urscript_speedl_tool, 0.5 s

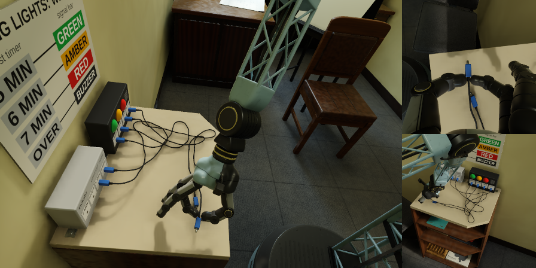R 60 586 264, -25 84 -49, -96 -14 25, 6, tips 0 -17 157, 30 95 176, 0 12 160, -30 99 175. Camera 628, 8 71 70, 99 -11 0

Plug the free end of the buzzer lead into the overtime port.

speedl(in_tool([0.013, 0.103, -0.007, -0.30, -0.23, 0.60]), a=5)
rq_move(255)
set_thumb([0.000, 0.006, -0.004])
set_index([0.000, 0.000, 0.000])
set_middle([0.000, -0.010, -0.006])
set_ring([0.000, -0.008, 0.003])
